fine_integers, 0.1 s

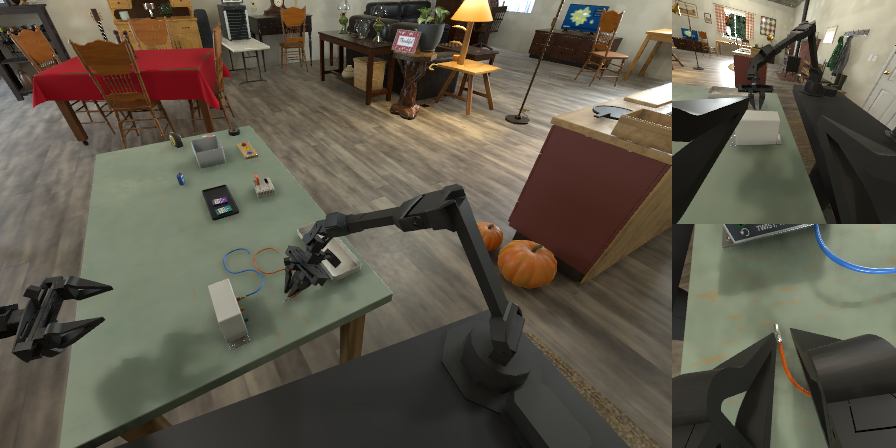R 409 -93 21, -19 58 -79, 96 29 -2, 15. L 345 263 218, -6 -100 -6, -99 7 -9, 66. Camera -127 -30 697, 72 -27 -64, -35 -94 0
40937,-9325,2135,-15356,-20475,-5025,1500,34530,26279,21827,11564,-13464,11962,6600

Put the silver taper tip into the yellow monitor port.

40475,-9355,1420,-15242,-20502,-4870,1526,34538,26276,21830,11565,-13465,11964,6600
